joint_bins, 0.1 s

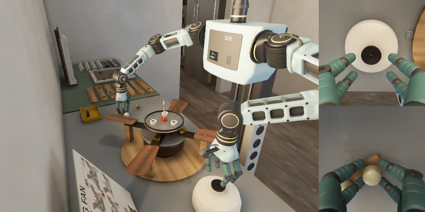R joints 60 62 -92 73 -96 59 -41, 461 -436 20, 0 0 -100, -59 -81 0, 22, tips 19 -19 131, 19 19 131, -19 19 131, -19 -19 131. L joints 66 82 -91 125 -108 71 -46, 352 321 126, 0 0 -100, -1 -100 0, 54, tips 19 35 131, 19 -35 131, -19 -35 131, -19 35 131. Torso joints 802. Base. Camera 744 684 631, -38 -80 -46, -90 43 -1

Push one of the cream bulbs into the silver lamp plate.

128 128 128 128 128 128 127 46 128 130 128 128 126 128 128 126 128 128 130 128 128 128 128 128 128 128 128 122 128 128 128 128 128 128 128 128 128 128 128 128 128 128 128 128
